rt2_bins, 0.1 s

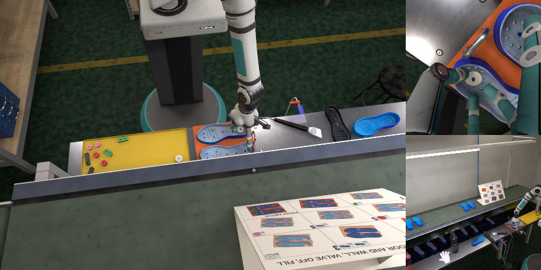R 477 233 50, 0 0 -100, -20 -98 0, 34, tips 0 -25 147, 101 -33 139, 14 21 147, -14 21 146, -104 -34 137. Base. Camera 962 6 1035, -43 6 -90, 14 99 0

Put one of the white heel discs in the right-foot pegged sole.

0 128 126 147 128 128 133 189 128 129 128 130 127 126 128 128 128 129 126 129 126 127 127 128 128 128
